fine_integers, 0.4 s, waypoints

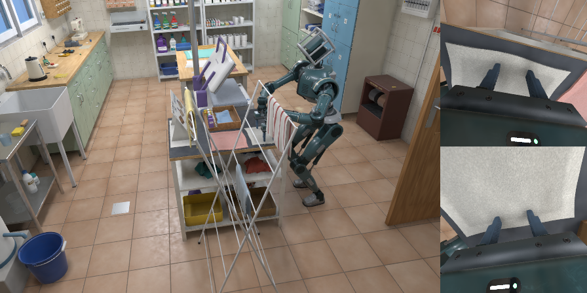R 461 106 19, 0 -1 -100, 100 1 0, 55. L 460 301 22, 0 0 -100, 100 2 0, 55. Base. Camera 1034 2109 1134, -11 -84 -52, -99 15 -4
46095,10592,1938,22053,22233,-82,5468,46026,30089,2221,21990,22345,-3,5536,0,0,0

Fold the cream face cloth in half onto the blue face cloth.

46086,10597,1255,22034,22230,-57,5468,46028,30091,1590,21989,22345,-9,5536,-3,-7,0
